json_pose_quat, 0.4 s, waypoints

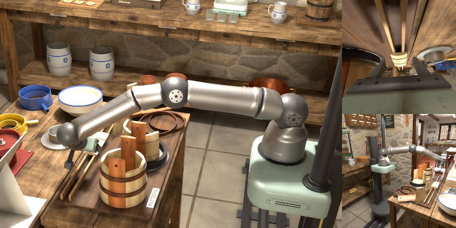R 722 52 76, 1 -70 -71, 100 1 0, 76. Base. Camera 187 1356 1042, 15 -85 -50, -98 -20 4
{"arm": {"position": [0.722, 0.052, 0.076], "rotation": [0.271, 0.651, 0.656, -0.268], "gripper": 0.076}, "base": [0.000, 0.000, 0.000]}

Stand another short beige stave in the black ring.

{"arm": {"position": [0.722, 0.020, 0.043], "rotation": [0.271, 0.651, 0.657, -0.267]}}
